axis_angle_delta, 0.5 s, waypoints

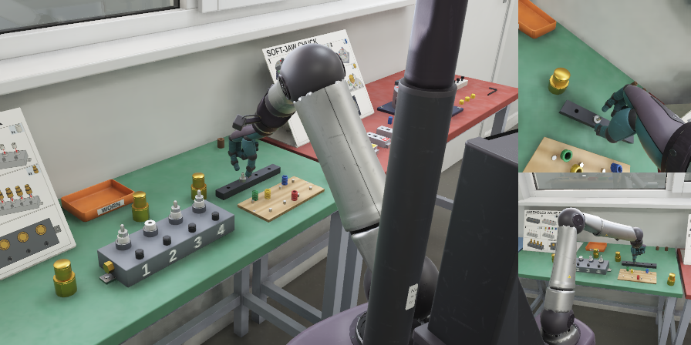R 658 -53 52, 0 0 -100, 98 20 0, 16, tips 15 25 124, 15 69 125, 6 43 74, -10 40 66, -22 39 59. Base. Camera -397 541 644, 77 -47 -44, -51 -86 2

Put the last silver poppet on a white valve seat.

position: -0.1 0.0 -2.2; rotation: -1.00 0.01 0.09 0.1; gripper: 1.5; thumb: 0.0 0.0 0.0; index: 0.0 0.0 0.0; middle: 0.0 0.0 0.0; ring: 0.0 0.0 0.0; little: 0.1 0.0 -0.1
base: 0.0 0.0 0.0
